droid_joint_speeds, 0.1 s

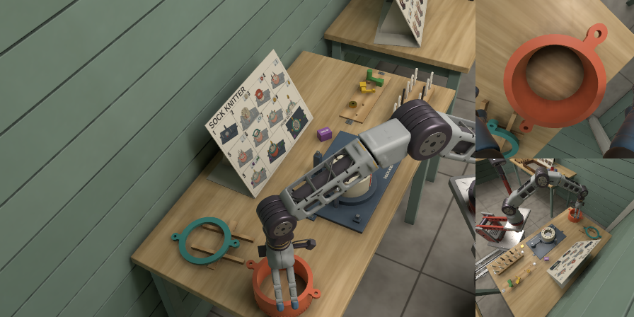R joints -16 48 67 0 65 -75, 981 193 95, -1 0 -100, -1 100 0, 126, tips 19 -100 128, 18 102 129, -18 102 129, -18 -101 129. Torso joints 312. Camera 1029 940 1335, 2 -69 -72, -99 8 -10

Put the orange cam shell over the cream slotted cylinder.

[-0.01, 0.08, 0.05, 0.00, -0.13, 0.01, 0.00, 0.000, 0.000, 0.000, 0.000, 0.000, 0.000, 0.000, 0.000, 0.000, 0.000, 0.000, 0.000, 0.000]
